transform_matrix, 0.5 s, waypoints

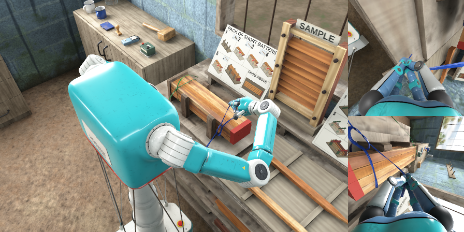R 493 -98 1093, -1 89 -46, 69 34 64, 0, tips 0 -3 123, 6 0 128, 0 4 127, -6 0 125. L 302 -96 843, 55 -22 -81, 79 44 42, 0, tips 0 4 124, 5 0 128, 0 -5 127, -5 0 127. Base. Camera -320 -792 2093, 40 58 -71, 79 -62 -6
right matrix: -0.727 0.686 -0.013 0.493 0.308 0.344 0.887 -0.098 0.613 0.641 -0.461 1.093; gripper: 0.000; thumb: 0.000 -0.003 0.123; index: 0.006 0.000 0.128; middle: 0.000 0.004 0.127; ring: -0.006 0.000 0.125
left matrix: -0.261 0.794 0.549 0.302 0.871 0.439 -0.221 -0.096 -0.416 0.421 -0.806 0.843; gripper: 0.000; thumb: 0.000 0.004 0.124; index: 0.005 0.000 0.128; middle: 0.000 -0.005 0.127; ring: -0.005 0.000 0.127
base: 0.000 0.000 0.000

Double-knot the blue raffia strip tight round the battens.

right matrix: -0.669 0.742 0.028 0.555 0.448 0.374 0.812 -0.092 0.593 0.556 -0.583 1.110; thumb: 0.000 0.026 0.098; index: -0.043 0.000 0.079; middle: 0.000 -0.042 0.080; ring: 0.034 0.000 0.081
left matrix: -0.260 0.794 0.549 0.302 0.871 0.438 -0.222 -0.096 -0.417 0.420 -0.806 0.843; thumb: 0.000 -0.027 0.097; index: -0.045 0.000 0.079; middle: 0.000 0.042 0.080; ring: 0.044 0.000 0.079
